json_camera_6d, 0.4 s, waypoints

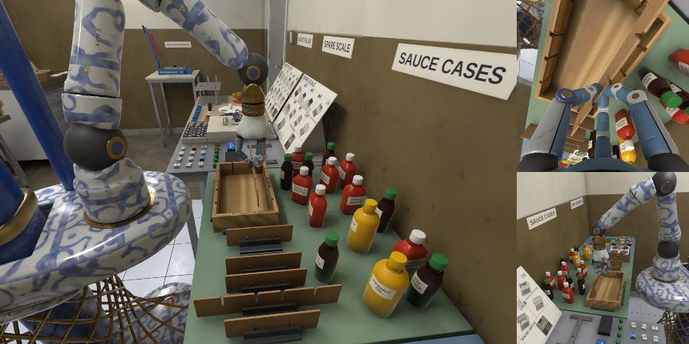R -12 -25 686, 0 85 53, 100 -6 8, 0, tips 0 -10 146, 6 4 146, -6 4 146. Base. Camera 465, 0 -85 -53
{"arm": {"position": [-0.012, -0.025, 0.686], "rotation": [-0.100, -0.524, 0.846, 0.995, -0.056, 0.082], "gripper": 0.000, "thumb": [0.000, -0.010, 0.146], "index": [0.006, 0.004, 0.146], "middle": [-0.006, 0.004, 0.146]}, "base": [0.000, 0.000, 0.000]}

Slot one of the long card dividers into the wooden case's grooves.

{"arm": {"position": [-0.012, -0.013, 0.691], "rotation": [-0.101, -0.524, 0.845, 0.995, -0.057, 0.084], "gripper": 0.000, "thumb": [0.000, 0.003, 0.140], "index": [-0.009, -0.005, 0.136], "middle": [0.009, -0.005, 0.136]}, "base": [0.000, 0.000, 0.000]}
